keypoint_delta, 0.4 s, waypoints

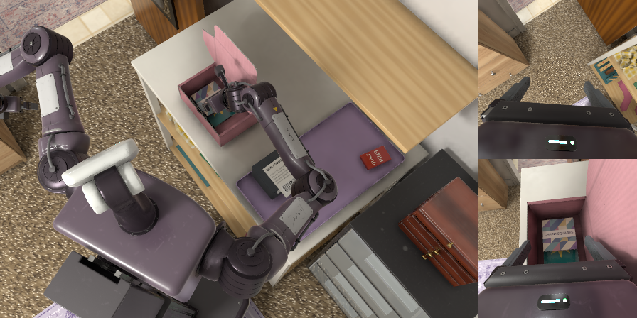R -77 1205 706, -36 79 50, 80 -1 60, 110. L -727 1219 678, -6 90 42, 100 7 0, 110. Base. Camera 1312, 0 93 37, 100 0 0

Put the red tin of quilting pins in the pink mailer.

R551492352532496578574486492 L500500500500500500500500500 B500500500
